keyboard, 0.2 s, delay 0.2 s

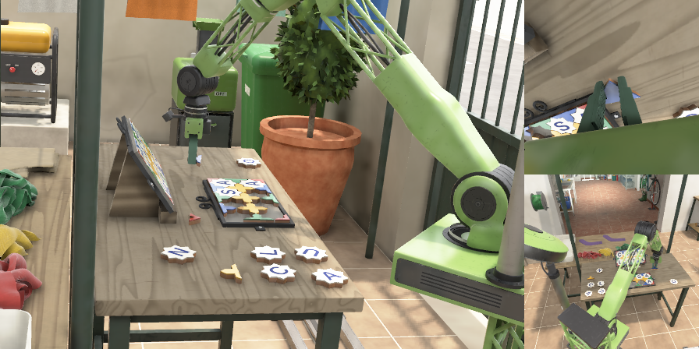R -139 657 2208, 0 100 0, -3 0 100, 21. Base. Camera 699, 3 29 96, 100 -9 0

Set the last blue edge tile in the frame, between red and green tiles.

> d30 r2 s34 q1 x12
